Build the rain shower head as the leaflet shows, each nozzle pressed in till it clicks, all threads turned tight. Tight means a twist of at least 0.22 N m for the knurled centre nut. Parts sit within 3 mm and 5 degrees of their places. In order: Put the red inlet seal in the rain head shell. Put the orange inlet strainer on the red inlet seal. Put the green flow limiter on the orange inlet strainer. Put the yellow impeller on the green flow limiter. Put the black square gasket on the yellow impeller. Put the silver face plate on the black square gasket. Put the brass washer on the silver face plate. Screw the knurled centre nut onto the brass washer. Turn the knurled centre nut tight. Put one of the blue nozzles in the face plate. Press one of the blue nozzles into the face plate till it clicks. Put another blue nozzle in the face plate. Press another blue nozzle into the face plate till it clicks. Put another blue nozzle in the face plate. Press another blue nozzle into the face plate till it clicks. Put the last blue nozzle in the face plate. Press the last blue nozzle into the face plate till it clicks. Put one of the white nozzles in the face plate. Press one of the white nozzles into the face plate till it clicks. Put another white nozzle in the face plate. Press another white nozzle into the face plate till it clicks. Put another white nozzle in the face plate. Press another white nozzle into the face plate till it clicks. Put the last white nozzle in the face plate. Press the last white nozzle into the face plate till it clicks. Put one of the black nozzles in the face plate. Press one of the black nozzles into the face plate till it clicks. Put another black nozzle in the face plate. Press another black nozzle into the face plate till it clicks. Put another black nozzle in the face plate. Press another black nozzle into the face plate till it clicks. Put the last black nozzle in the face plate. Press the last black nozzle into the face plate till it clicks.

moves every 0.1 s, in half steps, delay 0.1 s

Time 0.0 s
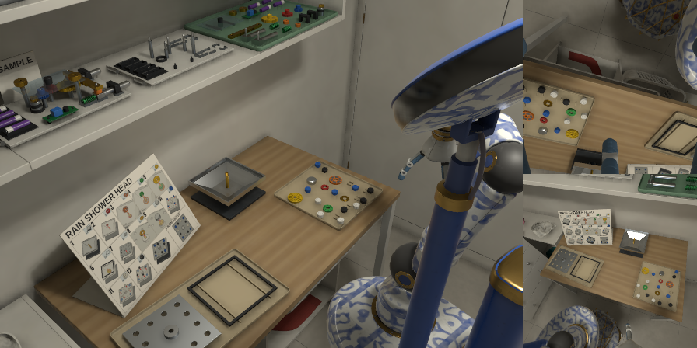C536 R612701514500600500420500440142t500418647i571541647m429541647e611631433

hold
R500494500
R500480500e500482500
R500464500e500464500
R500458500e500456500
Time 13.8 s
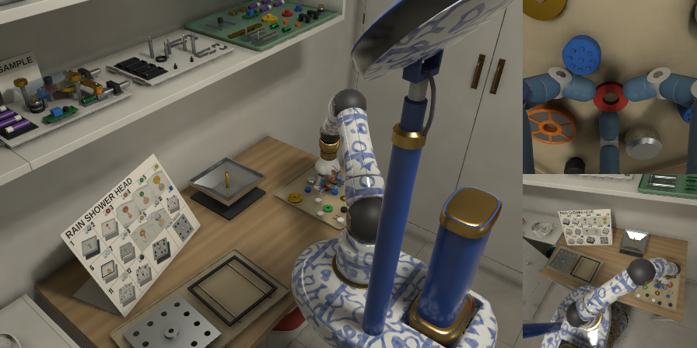C536 R555779609500600499402500521026t500478631i519510631m482510631e557660551

R497476500
R478462498501502498500t500502500i497499499m503499499
R455452496t500503500i496498499m503498499
R448460495500502500500t500501501i500500502m500500502
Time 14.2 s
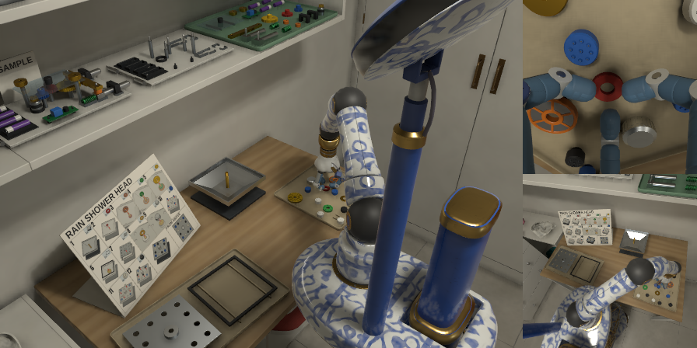C536 R553774609500600500402500522024t500479631i517510630m484510630e555657549

R470482497t500503502i499499503m501499503
Rt500500501i500500501m500500501
Rt500500501i500500501m500500501
R503500500t500496500i504503500m496502500
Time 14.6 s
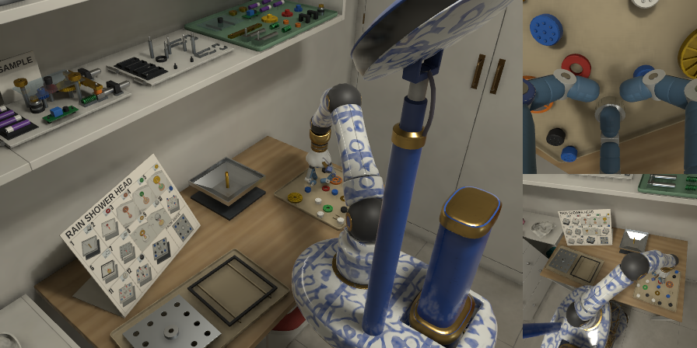C536 R546769608500600500403500523020t500482632i516509632m485509632e552654547

R510500500t500491500i508505500m491505500
R520498500
R533498500i505503500m495503500
R540498498
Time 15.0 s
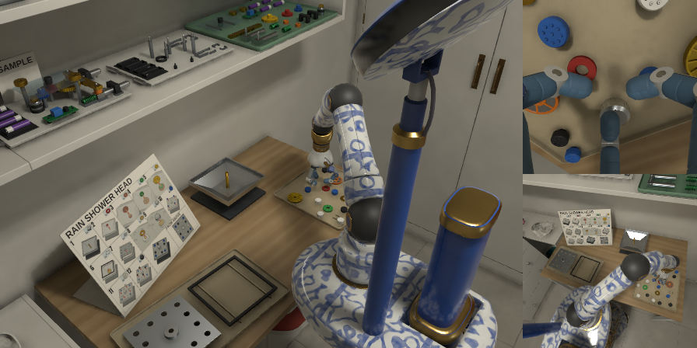C536 R549769608500600500403500523035t500474633i521512632m478513632e553654547

R533498500
R520498500
R510500500
R503500500
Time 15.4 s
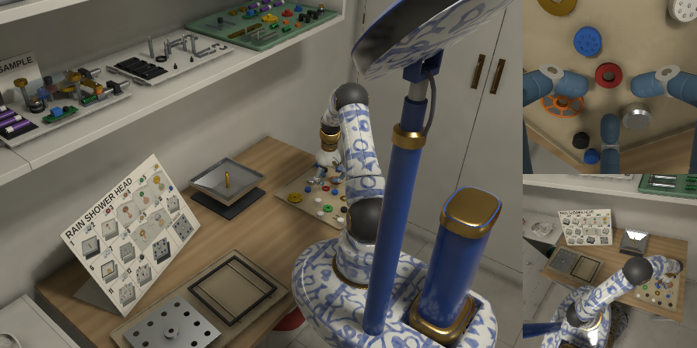C536 R555769608500600500403500523039t500472632i524514632m477514632e557653547

hold
hold
R499508502
R499520502
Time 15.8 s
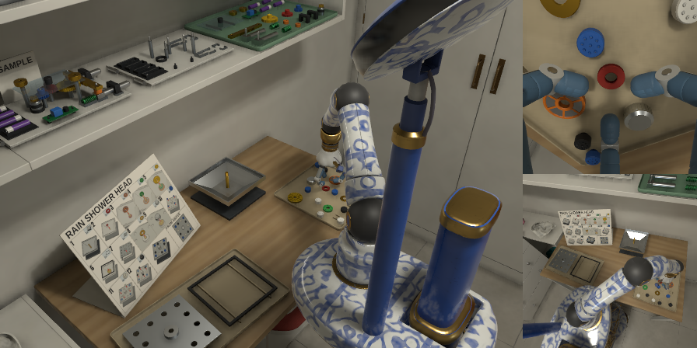C536 R556769608500600500403500523039t500472632i524514632m477514632e557653547

R497532500
R498538499
R498534499
R500524500t500504500i498499500m502499500
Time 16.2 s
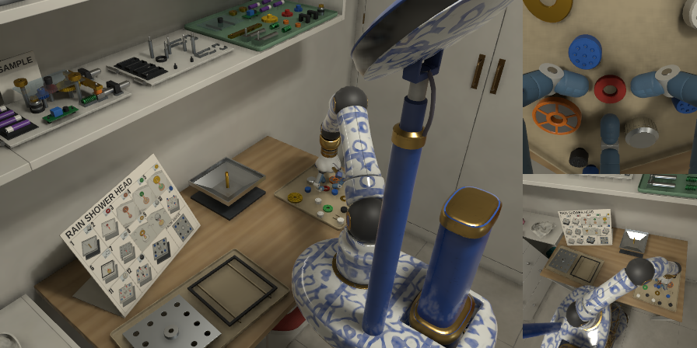C536 R556776608500600500403500523039t500472632i524514632m476514632e557657549

R500512500502498501500t500510500i493496500m507496500
R500504500t500501500i497498500m502499500
Rt500502499i497498499m503498499
R500502500t500504498i495497497m506497497
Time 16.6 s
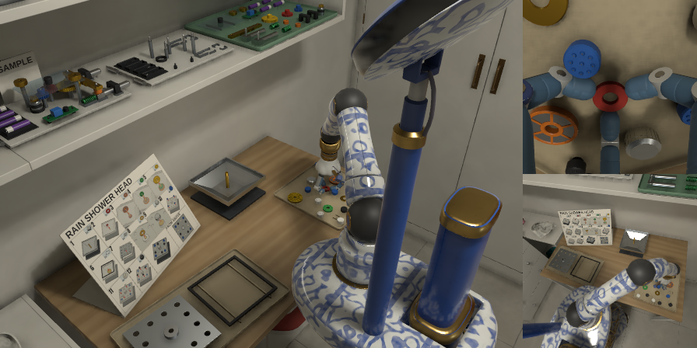C536 R555779608500600500402499522030t500477633i520511632m480512632e557659550

Rt500507497i493496495m508495495
Ri493496496
Rt500506498i493496497m507496497
hold
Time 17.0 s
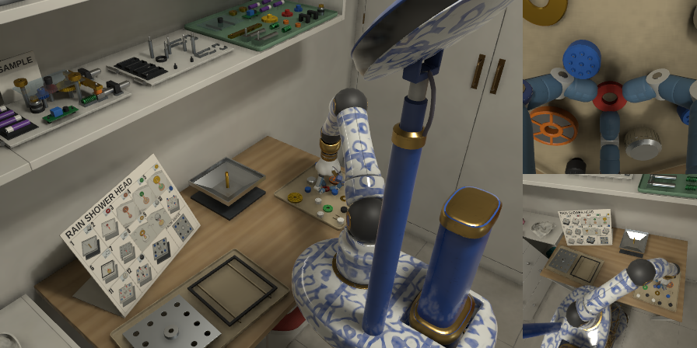C536 R555779608500600500402499522024t500480631i517510631m483510631e557659550

hold
R501502498t500505497m507496496
R501500498
R500490500
R497478500
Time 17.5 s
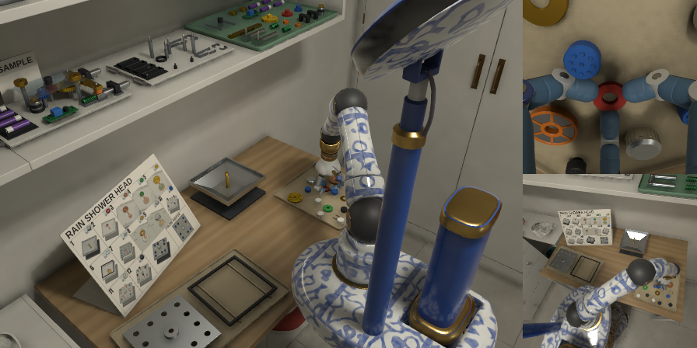C536 R555779608500600500402499522023t500481632i517510631m483510631e557659550

R478462498
R455452496498502499500
R429454493498504499500
R412460492500506500500
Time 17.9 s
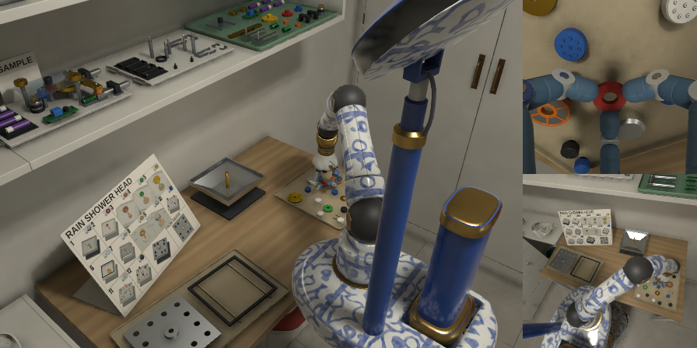C536 R551772608500600500403500523023t500481632i517510631m483510631e554654547

R407462493500506500500
R405462492500504500500
R405464492500504500500
R405464492500506500500
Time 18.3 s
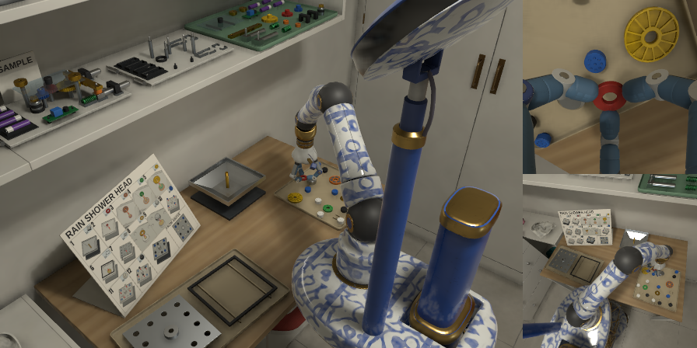C536 R531763606500600500404500526023t500481632i517510631m483510631e544651543

R403466491500506500500
R403468491500506500500
R403470491
R403470491499504502500
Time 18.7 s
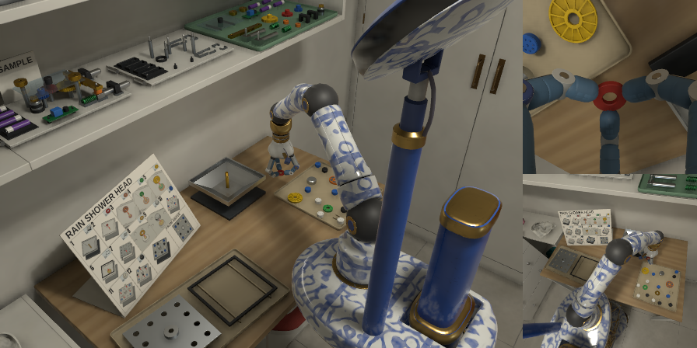C536 R510755604501600500405501531023t500481632i517510631m483510631e534650539

R403470491499506502500i494495496m508497496
R401472491500506500500
R402476492500506500500
R405476492
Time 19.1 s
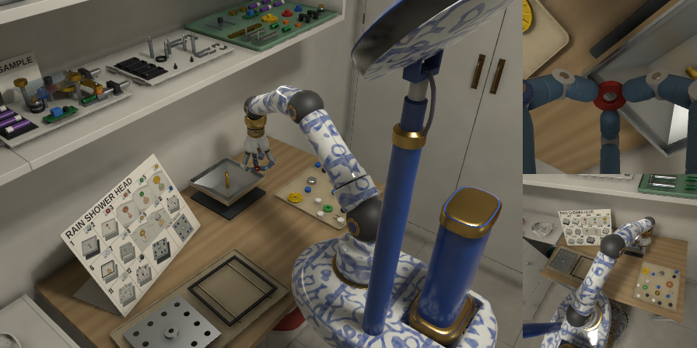C536 R488749602501600500406501535023t500481632i517510631m483510631e524654537

R412476492499504502500
R424480494500506500500
R445486495
R465492496
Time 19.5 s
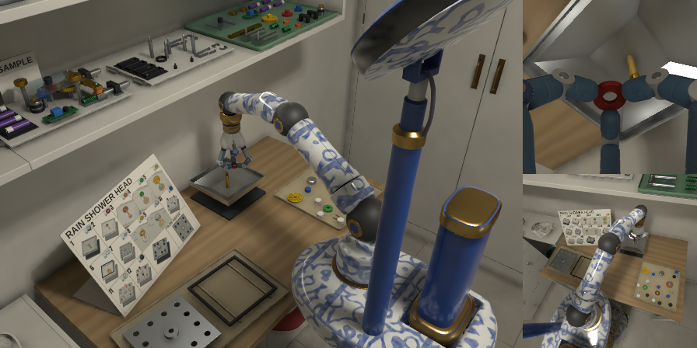C536 R469744601501600500408501538023t500481632i517510631m483510631e514663537

R486496499
hold
hold
hold
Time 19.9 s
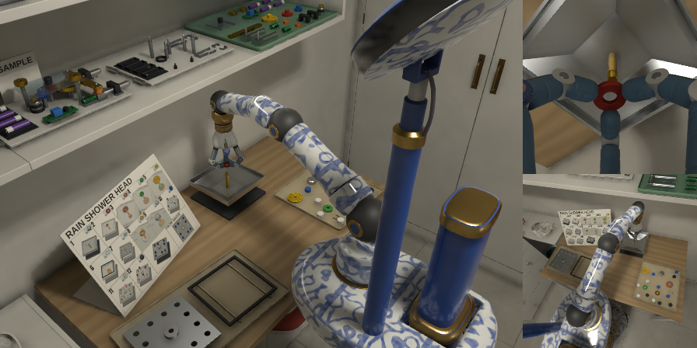C536 R464743600501600500408501539023t500481632i517510631m483510631e512666537

R499506502499500504500
R499514504501500508500
R498526506501500511500
R498532506503500512500
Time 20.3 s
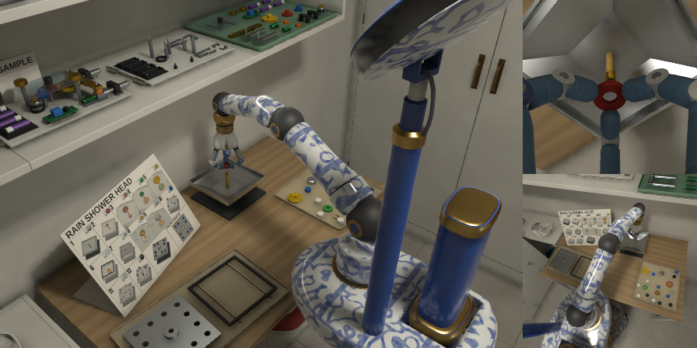C536 R464745601497600500408497538023t500481632i517510631m483510632e513666537

R499530504503500510500
R499522502501500506500
R499516502
R499514502t500504498i495497497m506498497
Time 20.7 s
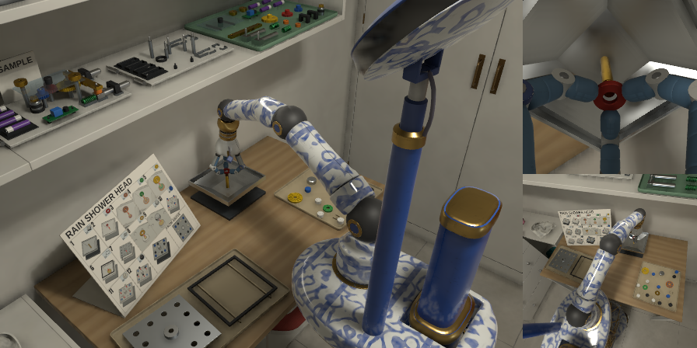C536 R463751602491600501408492538023t500481632i517510631m483510632e515665538

R500508500t500501499i498499499m502499499
Rt500499500i501500500m499500500
Rt500498500i501501500m499500500
Rt500498500i502501500m498501500
Rt500497500i502501500m498501500
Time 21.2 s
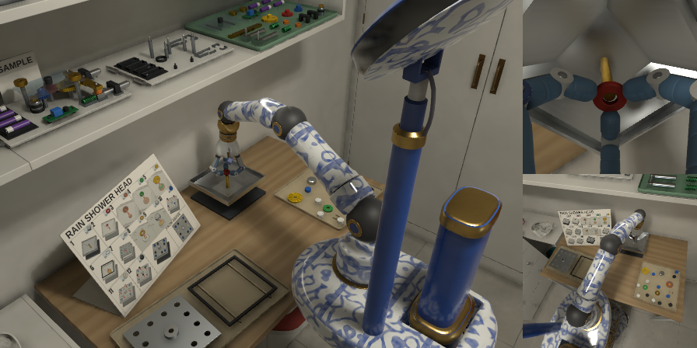C536 R463752602491600501408491538026t500479632i518511631m482511631e514666538

R500500500t500496500i504502500m496502500
R500496500500500497500m496502500
R500492500499500494500m498501500
R500488500499500492500t500499501i501501501m499501501
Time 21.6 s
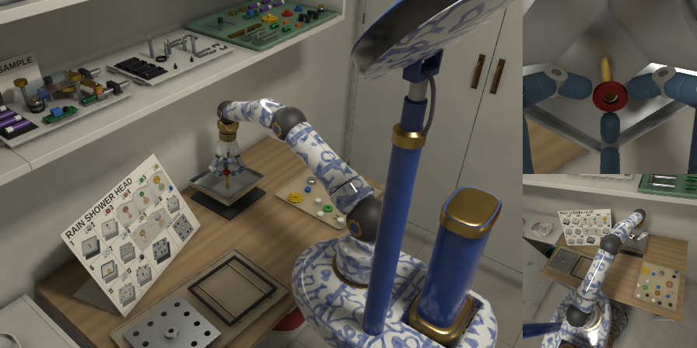C536 R463752602492600501408493538034t500475632i522512631m478513631e514666538

R500486500499500492500t500504501i499500501m501499501
R500488500499500492500i497498501m503498501
R500492500499500494500t500505500i494497500m504498500
R500496500500500497500t500504500i496498500m504498500
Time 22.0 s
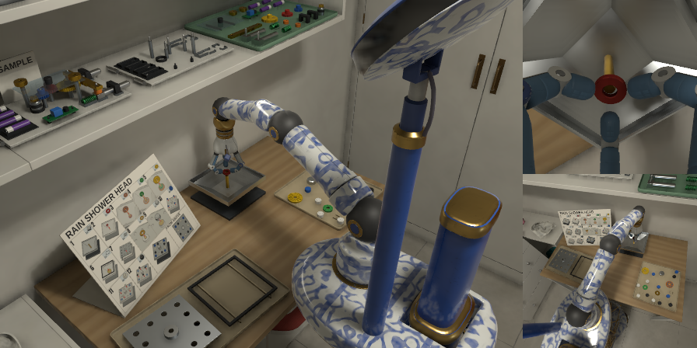C536 R463750602498600500408499538030t500478632i521512632m479512633e512669538

R500498500i496498500m504497500
R501502498t500502500i496498500m504497500
Rt500499500i499499500m501499500
R500500500t500502499i497498498m504498498
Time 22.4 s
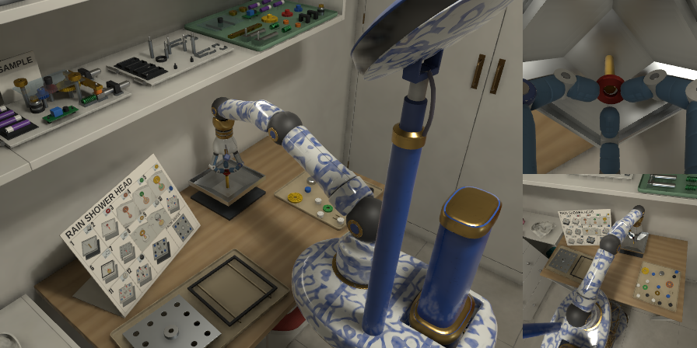C536 R464750602499600500408499538020t500482632i516509632m484509632e512670538

Rt500499500i500499500m501500500
Rt500502499i497498499m504498498
Rt500501500i500500501m500500501
R500500500i499499500m501499500
R500506500t500501501i501501501m499500501
R500514500t500501499i498499499m502499499
R500522500t500500501i500501501m499501501
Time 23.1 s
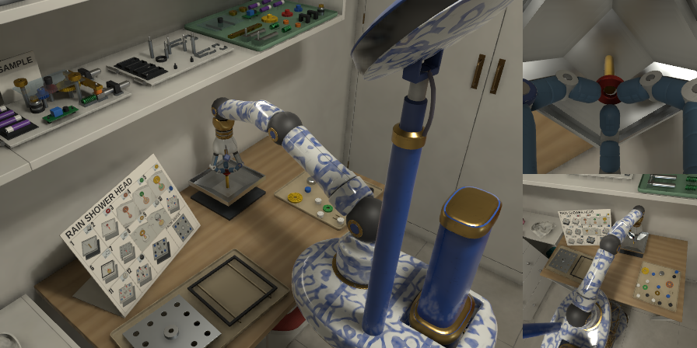C536 R463750602499600500408499538016t500483632i514508632m486508632e512670538

R500528500
R500542500i501501502
R500558500m498501502
R500564500i502501502
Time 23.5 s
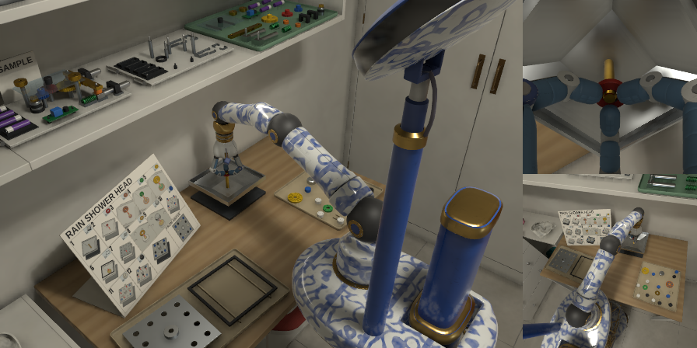C536 R463754602499600501408499538015t500484631i513508631m487508631e511672539

R501562498t500499503i502501503m498501503
R501558498
R500550500i503501503m497502503
R500542500t500498503m497502504
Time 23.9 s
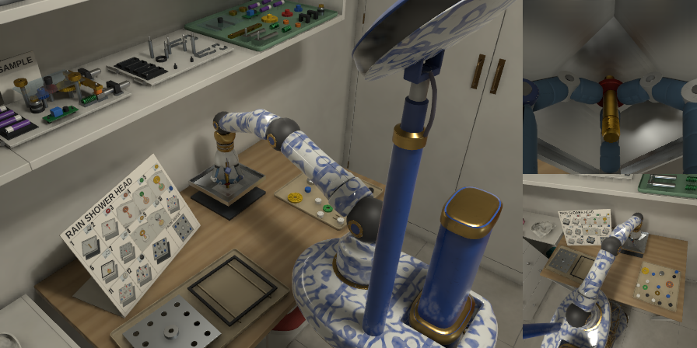C536 R463764602499600500408499538015t500485632i513508631m487508631e510676540

R501534498t500494503i506502503m494503504
R501518498t500492503i508504503m491505504
R501504498t500491503i509504503m490505503
R500502500t500491503i509504503m490505503
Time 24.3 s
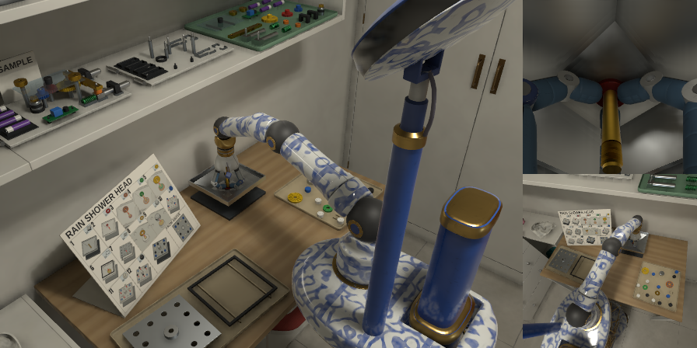C536 R463768602499600500408499538017t500483632i515509632m486508632e510678540

Rt500497501i507503503m492504503
Rt500502499i499500500
Rt500504498i496499498m500501500
R501496498i496498498m504498498
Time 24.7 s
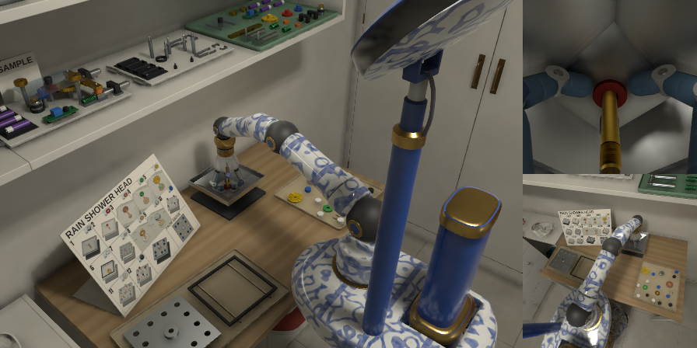C536 R463768602499600500408499538034t500476634i522512635m477513635e510678540

R501488498m505497498
R500478500
R500456500
R500438500
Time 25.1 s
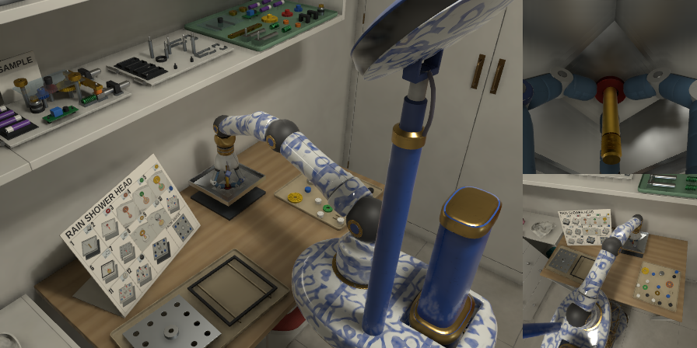C536 R463765602499600500408499538027t500479633i519511633m481511633e510677540

R500430500
R502434501
R502450501
R500468500
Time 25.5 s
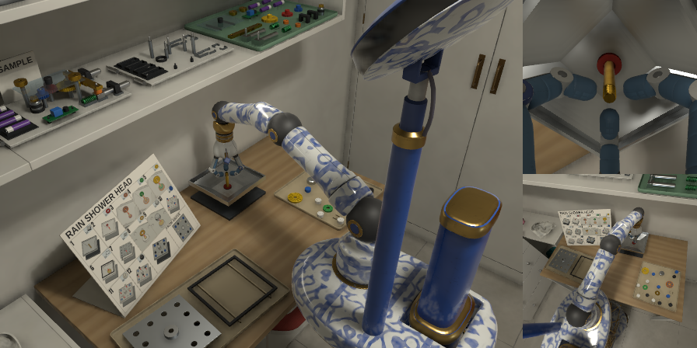C536 R463751602499600500408499538026t500479633i519510633m481510633e512670538

R500486500
hold
hold
hold
Rt500493506i506504506m494504506
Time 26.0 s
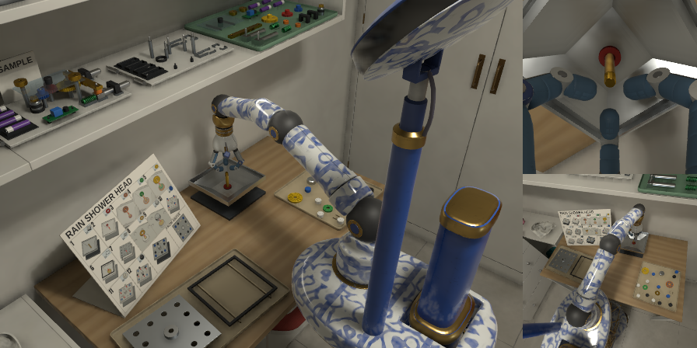C536 R464747602499600500408499538026t500479633i519510633m481510633e512669538

Rt500476514i522513515m478513515
Rt500459515i537522515m463522515
Rt500451508i543525507m457525507
Rt500465500i532518499m468519499
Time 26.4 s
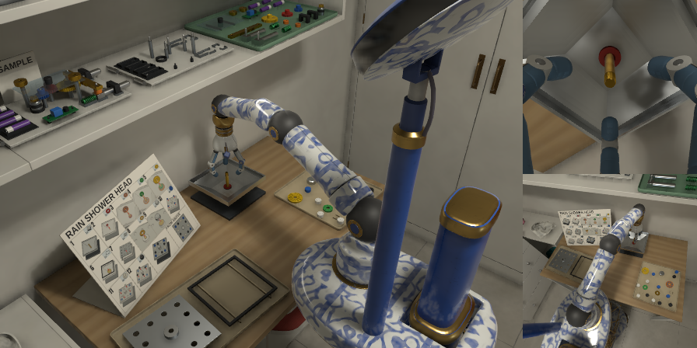C536 R464747602499600500408499538091t500447649i546527649m454527649e512669538

Rt500480497i517510497
hold
hold
Rm499500500
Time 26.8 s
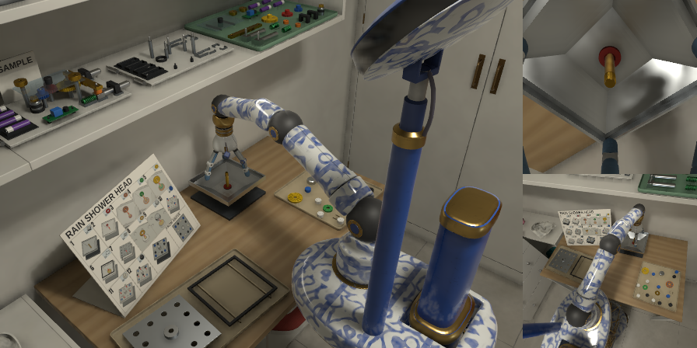C536 R464747602499600500408499538142t500419647i571541647m430541647e512669538

R503498500t500505500i498499500m502498500
R512494501t500513500i493496500m507495500
R526490505t500512500i490494500m510494500
R551480509t500509500i491495500m510495500
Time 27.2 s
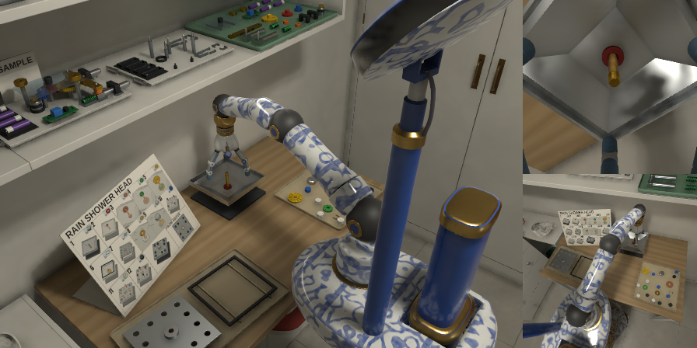C536 R465747602499600500408499538133t500427647i566538647m434537647e513668538

R573472514t500506500i491495500m510495500
R591470517t500504500i491495500m509495500
R599476519t500504500i491495500m509495500
R605484518500500497500t500506500i491495500m509494500
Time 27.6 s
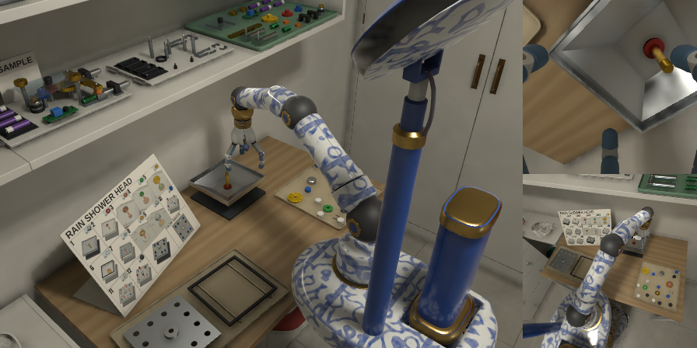C536 R482741606499600500408499538110t500436647i554531647m447531647e521658538

R606492520t500507500i491495500m509494500
R606504520t500508500i491494500m510494500
R604516520t500508500i491494500m510495500
R604526520t500508500i490494500m510494500
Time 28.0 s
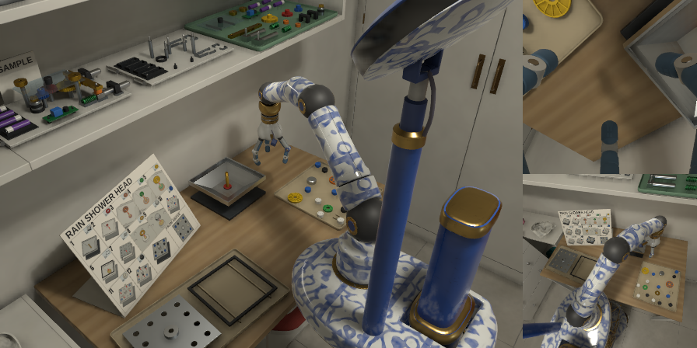C536 R506741610500600500408499538087t500444647i543525647m458524647e532650538

R599532519t500508500i490495500m504498500e535500514
R602536519t500508500i495498500m505497500
R599536519t500511500i496498500
R601536520t500502499i496497499m505497499
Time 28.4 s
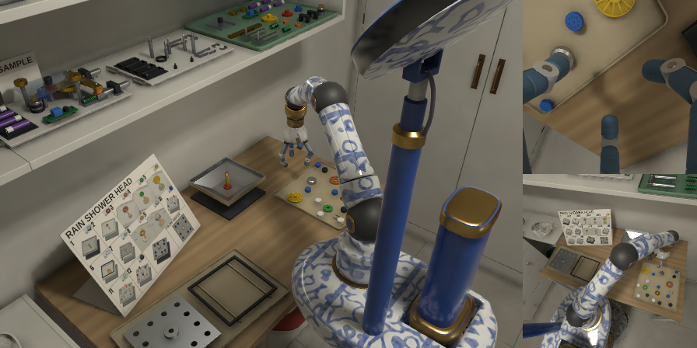C536 R528748614500600500408500538068t500455647i534520647m465520647e541650541

R599536519t500505499i491494498m510494498
R601538517t500504500i500500499m501500500
R601536517t500506499i497498499m503498499
R592534518t500502501i504502501m496502501
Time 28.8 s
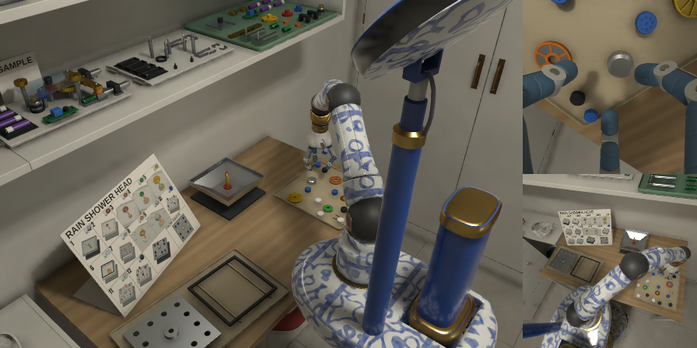C536 R550756618500600500408500538055t500461646i529517646m471517646e551653546

R582530515t500501500
R560522511i503502501
R535512507
R516506502m499501500
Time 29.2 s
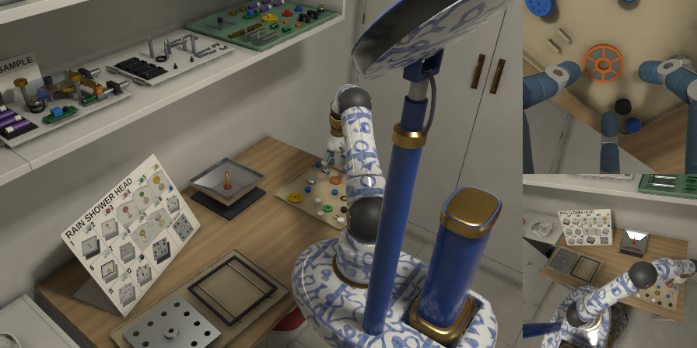C536 R565762621500600500408500538058t500463646i532518647m468518647e560659550

hold
hold
R500498500
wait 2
R497512500
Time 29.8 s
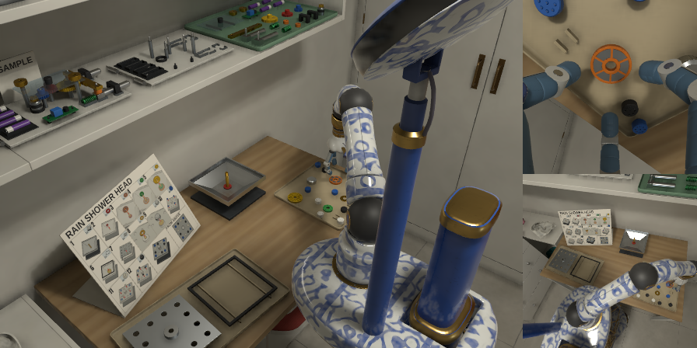C536 R567762621500600500408500538058t500463646i532518647m467519647e561659551

R497526500501502498500
R499540502
R499546502
R500542500
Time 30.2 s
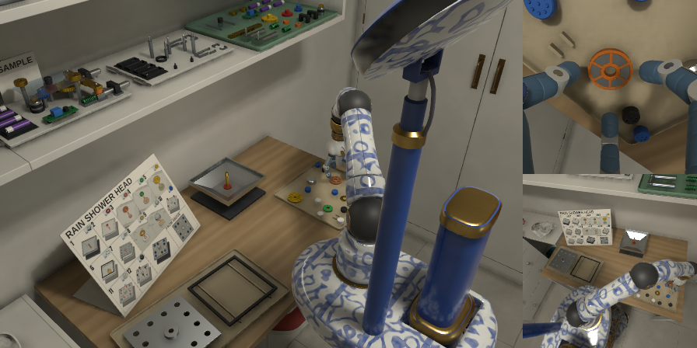C536 R566768621501600500408500539058t500463646i532518647m467519647e561662552

R500532500t500502500i497498500m503498500
R500518500t500508500i495497500m508496500
Rt500510500m505497500
Rt500505500i495497500m505497500
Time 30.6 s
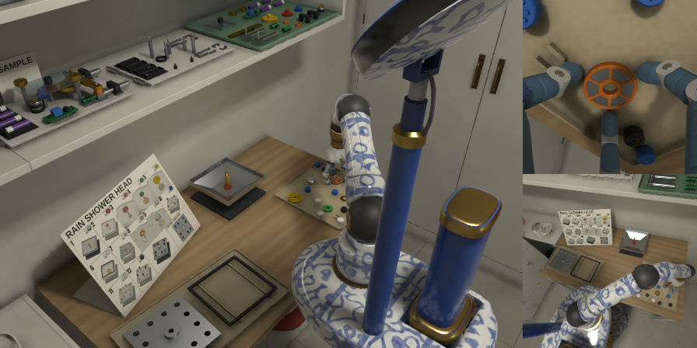C536 R566775621501600500408500539053t500466646i530517647m470517647e561666554

R501502498t500499500i495497500m501499500
Rt500502499i495497498m505497498
R500504500t500505498i494496497m507496497
Ri495497498
